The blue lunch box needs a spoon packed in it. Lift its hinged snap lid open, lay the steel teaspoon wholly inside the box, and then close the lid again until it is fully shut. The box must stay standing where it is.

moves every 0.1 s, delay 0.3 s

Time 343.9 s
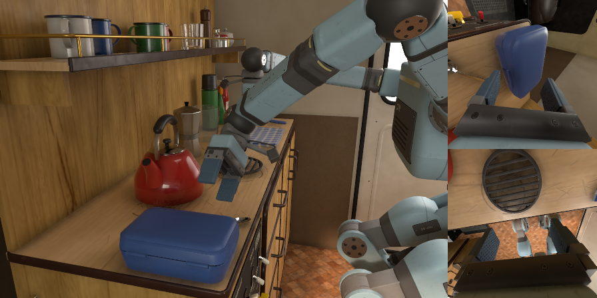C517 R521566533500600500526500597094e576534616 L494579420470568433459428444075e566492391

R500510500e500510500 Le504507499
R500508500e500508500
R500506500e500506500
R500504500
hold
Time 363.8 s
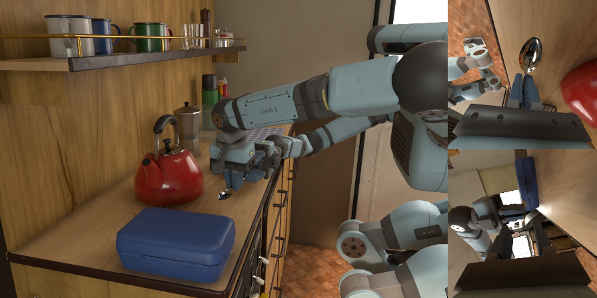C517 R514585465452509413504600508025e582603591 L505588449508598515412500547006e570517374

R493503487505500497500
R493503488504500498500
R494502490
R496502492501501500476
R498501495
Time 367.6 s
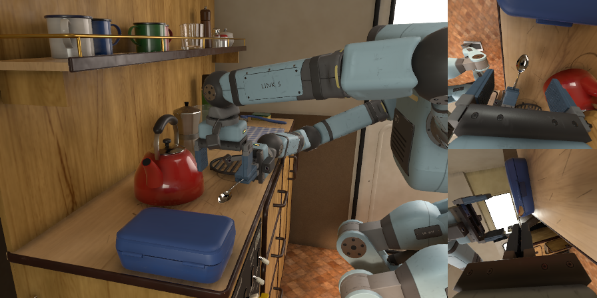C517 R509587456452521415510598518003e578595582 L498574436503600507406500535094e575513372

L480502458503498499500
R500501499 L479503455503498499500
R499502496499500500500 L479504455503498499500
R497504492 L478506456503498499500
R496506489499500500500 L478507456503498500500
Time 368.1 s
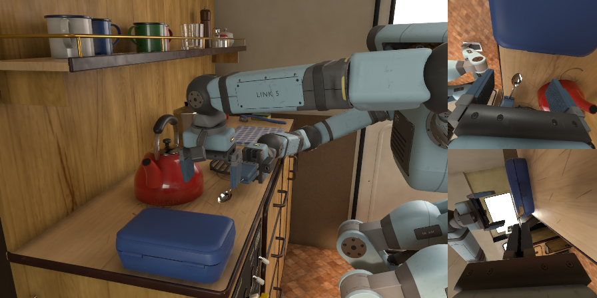C517 R509587456452521415510598518003e578595582 L490575418504599512405500532094e576518368

R495506486498500501500 L478509456503498499500
R494506485 L478510456504498499500
R494507486499500501500 L479511457504498499500
R495507486499500501500 L482513463503498499500
R496506487498500501500 L485516473502498500500
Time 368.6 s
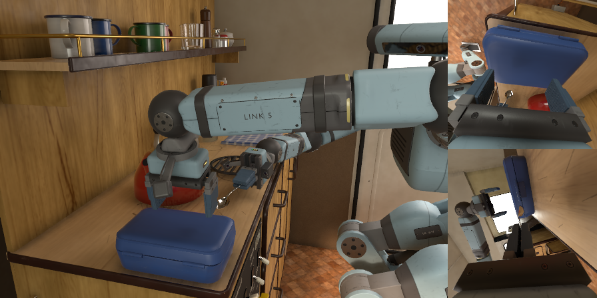C517 R507590451452518414509598516003e578595576 L478578394506598519404500529094e573524369

R497504491 L491522485501499500500
R498503494 L497527495
L500526502
L501522505e498501502
L501516505e498498503
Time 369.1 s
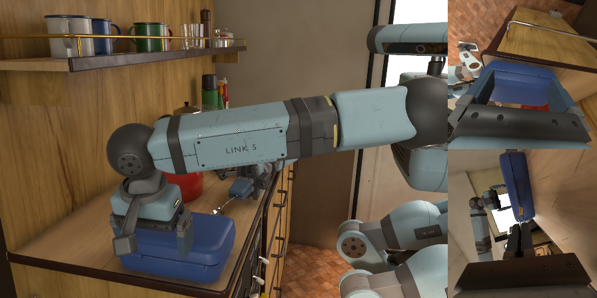C517 R505593444452516414508599514003e578593569 L470588378507597524404500526094e566530372

L501510505e500499501
L502508504
L501505502
L500502501
hold
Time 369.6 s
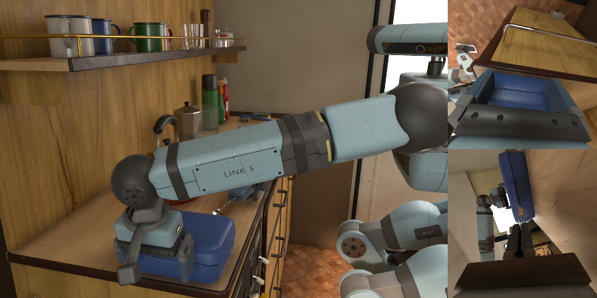C517 R505593444452516414508599514003e578593569 L471598381506597523404500526094e566531373

hold
hold
R499500499
R499500497 L500500501
R499499495
R499499495 L501500502
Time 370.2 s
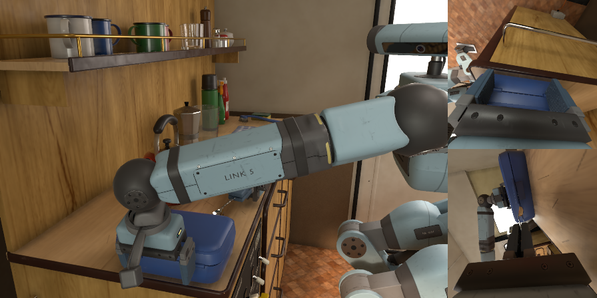C517 R504593444452516414508599514003e578593569 L471599381506597523404500526094e566531373

R499500495
R499500496 L500500501
R499500497 L500500501
R499501498
R500502498 L500500502
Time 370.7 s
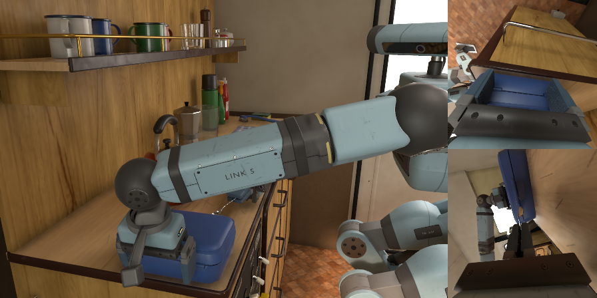C517 R504593441452516414508599514003e578591567 L471599382506597523404500526094e566531373

R500503498 L500500503
hold
R500503497
hold
hold
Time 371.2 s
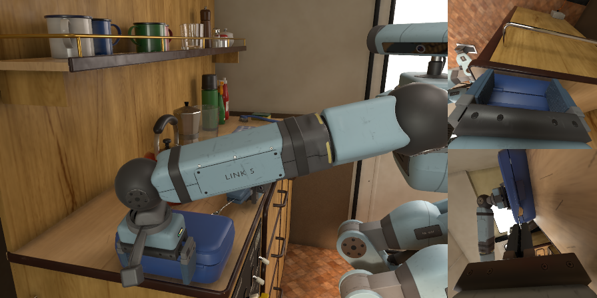C517 R504593441452515414507599513003e578592566 L471599382506597523404500527094e566531372

hold
L501500504
R500501496
R500501495 L501499505
R500501495 L500499506
R499501495 L500500505
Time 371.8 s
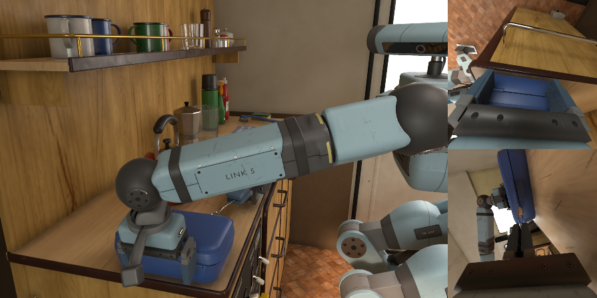C517 R504593441452515414507599513003e578592566 L472599381506597522404500527094e566531372

L501500504
R500501496 L502500505
R500501495 L501500506
L501500506
R500501495 L502500506
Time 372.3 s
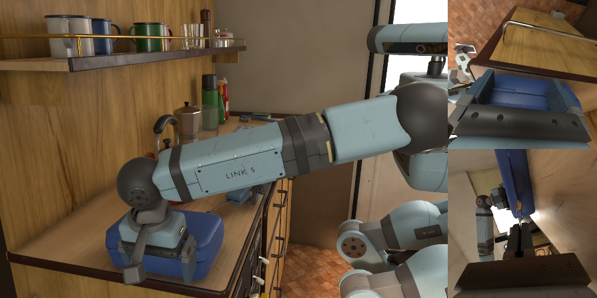C517 R503593440452515414507599513003e578592565 L472599382506597522403500526093e566530372

hold
hold
L500500502
hold
hold
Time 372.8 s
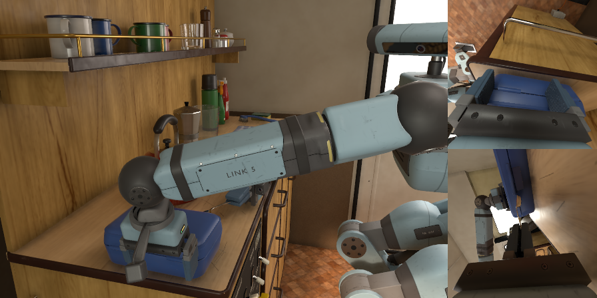C517 R503594439452516414508599514003e578591564 L472599384506597523403500526094e566530372

R501499502 L499498498
R503499505 L498495495
R504499510 L497488493500500501500
R505498514500499500500 L495480492
R505497518500498500500 L493471497499501502500
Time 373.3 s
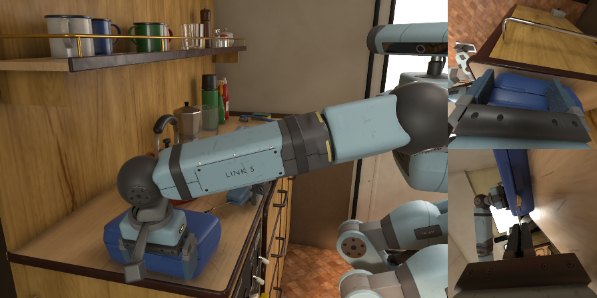C517 R504593440452516414508599514003e578591565 L471598383506597523404500526094e566530372

R505496519499497500500 L490468506498501504460
R504495519499496500500 L483476518498501506460
R503495518500496500500 L476486529497501508460
R502496517500496500500 L470495538496502509460
R503496516500496500500 L468498542496502510460
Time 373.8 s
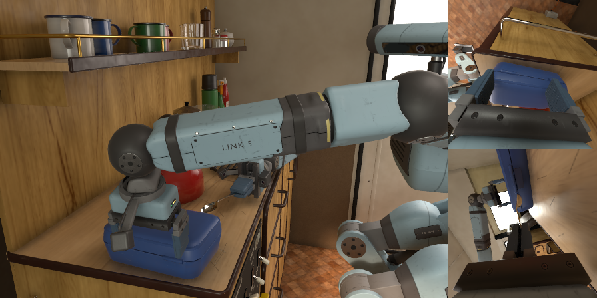C517 R506592449456515412507599514003e576590577 L466584385500598521404494528088e565526375

R502497512500497500500 L467499543496502510460
R501498507500498501500 L468500543496502510460
R501499503 L470502540496501510478
R500500501500500500500 L473505535497501509500
L480512525498501506500
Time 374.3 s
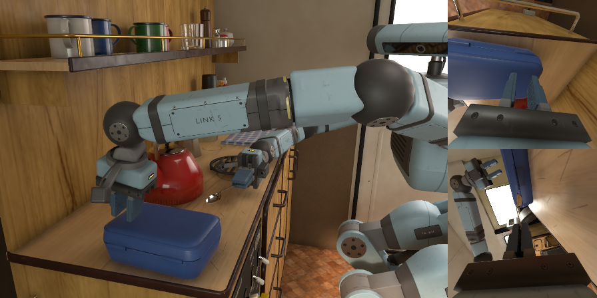C517 R507590457461515409506599514003e574584586 L449583407484598514407480532001e554523389

L488519513499501503500
L496521504e497506505
L501517500500500501500e500501501
L506509498e504497495
L510504496
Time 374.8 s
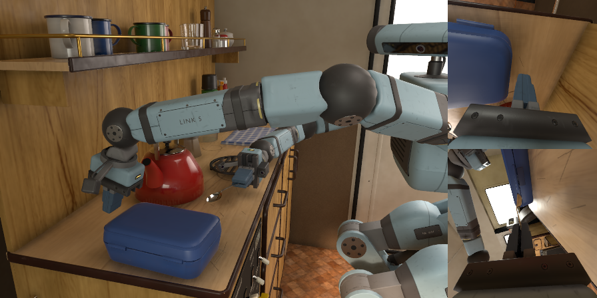C517 R507590457461515409506599514003e574585586 L439590418475596511410473535000e548526398

L511502494500499500500
L511501494
L512501494500499500500
L513500493
R500500500 L512501494500499500500
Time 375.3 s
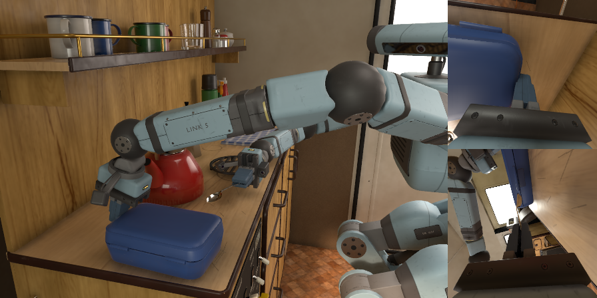C517 R507590457461515409506599514003e574585586 L444593417474596510410472534000e551524394

L511501495
L509501496
L506501497
hold
hold
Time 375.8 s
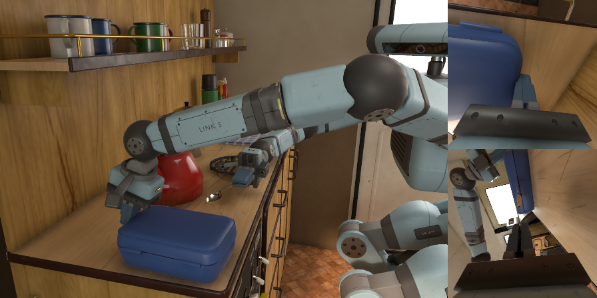C517 R507590457461515409506599514003e574585586 L450593414473596510410472533000e556521388

hold
L498498500500499499500
L497493501
L498484503499501498500
L501476505498502496540
L511475509498502494540
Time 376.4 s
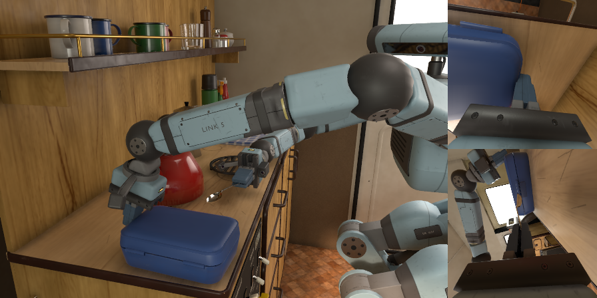C517 R507590457461515409506599514003e574585586 L450592413474596509409473532000e556521388

L523479513498502493540
L535488517497501493540
L543497521497501494540e518480490
L547501524498502495540e519481489
L548501524498502494523
